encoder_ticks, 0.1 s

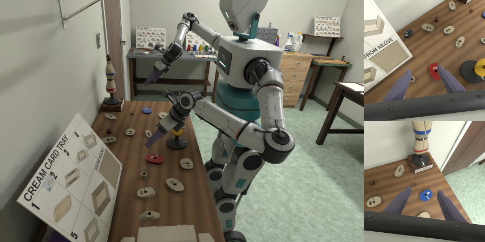R joints 123 43 -126 126 -113 80 116, 484 -263 222, 50 -31 -81, -53 -85 0, 77. L joints 23 66 -26 126 -115 69 11, 464 249 154, 47 -31 -83, -55 -83 0, 77. Torso joints 402. Base. Camera 472 1015 667, -13 -87 -48, -99 11 7
3444,2538,611,3485,764,2956,3366,77,2314,2799,1754,3482,745,2830,2176,77,402,0,0,2048

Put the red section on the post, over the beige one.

3364,2472,599,3461,749,3006,3543,77,2294,2713,1685,3498,576,2848,2289,77,402,0,0,2048
